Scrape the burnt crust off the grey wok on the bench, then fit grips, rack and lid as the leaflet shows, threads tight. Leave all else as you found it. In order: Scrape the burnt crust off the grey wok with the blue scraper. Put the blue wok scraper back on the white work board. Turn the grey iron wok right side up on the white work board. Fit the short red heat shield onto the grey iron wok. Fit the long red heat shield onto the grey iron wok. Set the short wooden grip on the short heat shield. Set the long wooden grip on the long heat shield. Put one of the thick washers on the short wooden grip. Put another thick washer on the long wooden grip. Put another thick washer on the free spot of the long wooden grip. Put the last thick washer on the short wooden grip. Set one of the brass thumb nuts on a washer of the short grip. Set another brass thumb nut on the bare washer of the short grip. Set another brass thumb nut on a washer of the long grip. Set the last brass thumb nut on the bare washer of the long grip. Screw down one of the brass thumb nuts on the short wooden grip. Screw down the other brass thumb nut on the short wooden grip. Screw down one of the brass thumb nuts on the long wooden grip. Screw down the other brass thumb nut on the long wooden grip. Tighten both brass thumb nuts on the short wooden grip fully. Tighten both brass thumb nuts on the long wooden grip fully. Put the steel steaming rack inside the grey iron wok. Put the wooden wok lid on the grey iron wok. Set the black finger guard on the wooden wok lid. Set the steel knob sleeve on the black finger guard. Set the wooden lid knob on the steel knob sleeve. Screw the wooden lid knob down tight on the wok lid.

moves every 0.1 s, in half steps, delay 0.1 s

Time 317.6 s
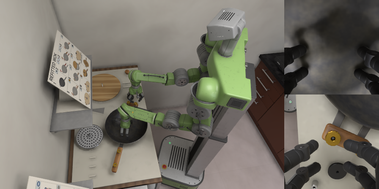C551 R491800481500600500403500476034t519475647i518525646m482525647r482475647e567743484 L474824430500600500519500598071t518543647i518457646m482457646r482543646e543746401

Lr500501502
hold
R497504497
R497510497
R496518496 Li500501501
R496526496 Lr500501502
R496526496
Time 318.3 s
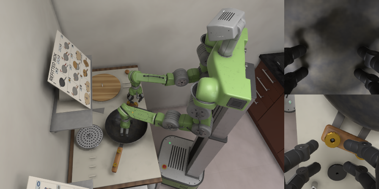C551 R491801481500600500403500476034t519475647i518525646m482525647r482475647e567743483 L474824430500600500519500598071t518543647i518457646m482457646r482543646e543746401

R497520497 Lm500500501
R497512500t500507500i500495500m500494500r500505500
Rt500512500i500489500m500489500r500511500
Rt500512500i500488500m500488500r500512500 Lm500500501
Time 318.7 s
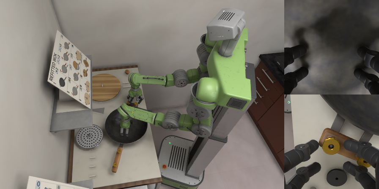C551 R490806480500600500403500476028t519479647i518522647m482522647r482478647e567745483 L474824430500600500519500598070t518543647i518457647m482457646r482543647e543746401

Rt500504498i500495498m500495498r500505498
Rt500508496i500490496m500492496r500508496 Lr500502502
Rt500513493i500482492m500487493r500513493
Rt500511496i500485494m500490496r500510496
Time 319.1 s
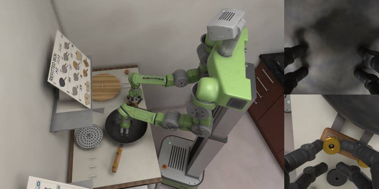C551 R490806480500600500403500476019t519483647i518518646m482511644r482489644e567745483 L474824430500600500519500598071t518543647i518457647m482457647r482543647e543746401

Rt500509496i500487495m500497499r500503499
Rt500510496i500485494m500497499r500503499 Lr500502501
Rt500509496i500487495m500499499r500501499
R499498499500502500500t500505498i500494498m500504502r500495502
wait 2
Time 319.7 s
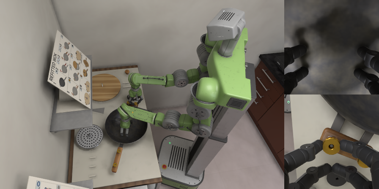C551 R490806480500600500403500477019t519483646i518518646m482509644r482490643e567745483 L473824430500600500519500598070t518543647i518457647m482457647r482543647e543746401

Rt500505498
R500500500500514500500
R503500500500536500500 Lr500503501
R508500500499564499500
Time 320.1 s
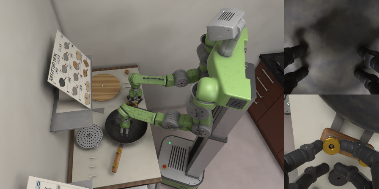C551 R491806481499600500401499488020t519482646i518518646m482510644r482489644e568745483 L473824430500600500519500598070t518543647i518457647m482457647r482543647e543746401

R511500497499588499500
R513500495499602499500t500507498i500491497m500498499r500502499
R512500493500606500500t500509498i500489497m500496499r500504499
R512500490500606500500t500510497i500487495m500495498r500506498e513494498
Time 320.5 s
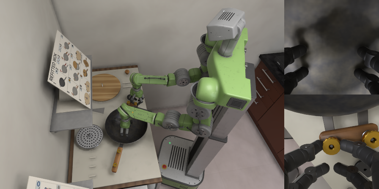C551 R493806480500600499410500544019t518483646i518518646m482509644r482489644e569742483 L473824430500600500519500598070t518543647i518457647m482457647r482543646e543746401

R509500487500608500500t500511496i500485495m500494498r500507498e511502497
R505500486499608499500t500512495i500483493m500494497r500507497e506504497
R504500484499608499500t500513495i500481492m500493497r500507497e504502496
R501500484499598499500t500507498i500490497m500497499r500503499e503498497
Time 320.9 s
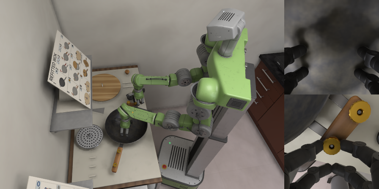C551 R495806478500600500465500594018t518483647i518518646m482506643r482494643e572742483 L473824430500600500519500598070t518543647i518457647m482457647r482543646e543747401

R498500487500582500500t500499500i500500501m500501500r500499500e500498497
R498500490500556500500i500501500r500498500e500500497
R498500496500526500500t500498500i500502500m500502500r500498500e500502500
R499500501500494500500i500502499m500503500r500497500
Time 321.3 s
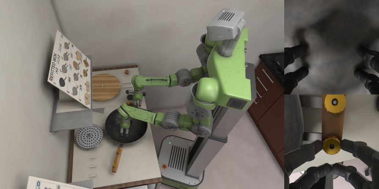C551 R496806475499600500515500599022t518481647i518520647m482507643r482492643e572742482 L473824430500600500519500598070t518543647i518457647m482457647r482543646e543746401

R499502507500464500500t500497499i500502499m500503500r500497500
R499502510500434500500t500496500i500504500m500509502r500491502
R496502513501412499500t500497500i500502500m500510503r500490503
R492500514501398499500t500499500m500510503r500491503
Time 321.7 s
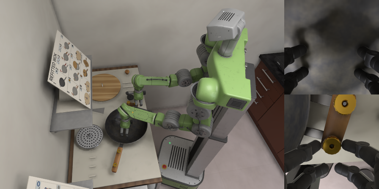C551 R496806477499600500483500599029t518478647i518523646m482513644r482486644e572743482 L473824430500600500519500598070t518543647i518457647m482457647r482543646e543747401

R491502516500394500500r500494502
R488502513500392500500m500504501
R486500509500392500500
R485500508500392500500r500499500
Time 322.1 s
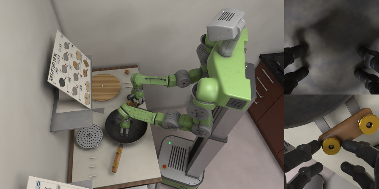C551 R494806479500600500421500561029t518478647i518523646m482521646r482479646e571745483 L473824430500600500519500598070t518543647i518457647m482457647r482543646e543747401

R483500506500394500500 Li500500499m500499501
R483502503500402500500t500506500i500495500m500495500r500505500
R486500500500418500500t500510500i500489500m500490500r500510500
R490500499500444500500t500503499i500496499m500496499r500504499 Li500500501
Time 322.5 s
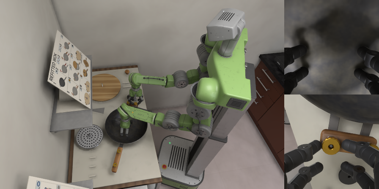C551 R491806480500600500401500488021t518482647i518519647m482518647r482482647e567748483 L473824430500600500519500598070t518543647i518457646m482457647r482543646e543746401

Rt500505498i500492497m500492497r500508497e499516499
Rt500510495i500485494m500487494r500513494 Lr500503502
Rt500513494i500483492m500485493r500515493
Rt500514495i500481493m500487495r500512495
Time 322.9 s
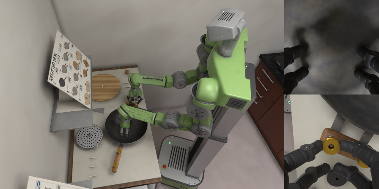C551 R490806480500600500403500477018t518483646i518517646m482507643r482493642e566749483 L473824430500600500519500598070t518543647i518457647m482457647r482543647e543746401

Rm500491497
R500500500500514500500i500481493m500492497 Lm500499500
R506500500500536500500
R508500500500564500500 Lr500504501
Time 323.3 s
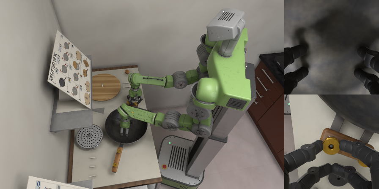C551 R490806480500600500401500483018t518483646i518517646m482506642r482494642e566749483 L473824430500600500519500598070t518543647i518457647m482457647r482543647e543746401

R513500498500588500500e514494500
R513500495500602500500e516498498
R512500493500606500500e516492498 Lm500499501e503510500
R512502490499606499500
